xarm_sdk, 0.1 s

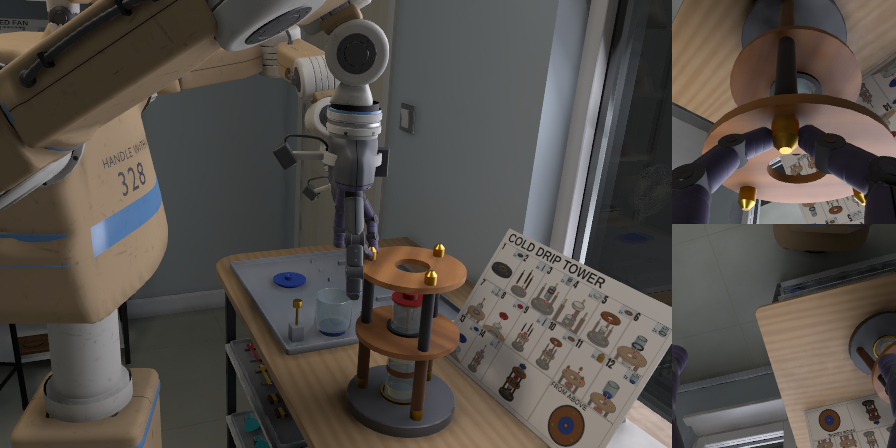R 366 -184 410, 0 0 -100, 0 100 0, 126, tips 0 -74 146, 0 74 147. L 450 139 296, 34 -22 -91, 48 88 -3, 13, tips 0 16 144, 0 -14 145. Base. Camera 274 -857 687, 11 94 -33, 99 -10 5
right.set_servo_cartesian([365.5, -184.3, 410.3, -180.0, -0.1, 180.0])
right.set_gripper_position(850)
right.move_thumb(0.0, -74.4, 146.1)
right.move_index(0.0, 73.7, 146.7)
left.set_servo_cartesian([450.3, 139.0, 296.2, -177.9, 23.8, 152.2])
left.set_gripper_position(88)
left.move_thumb(0.0, 16.2, 144.5)
left.move_index(0.0, -13.5, 144.6)
base.move(0.0, 0.0, 0.0)

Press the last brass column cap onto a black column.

right.set_servo_cartesian([365.4, -184.3, 410.3, -180.0, -0.1, 180.0])
right.move_index(0.0, 73.6, 146.8)
left.set_servo_cartesian([450.5, 138.5, 296.2, -177.9, 23.8, 152.2])
left.set_gripper_position(94)
left.move_thumb(0.0, 18.2, 144.5)
left.move_index(0.0, -15.1, 144.7)
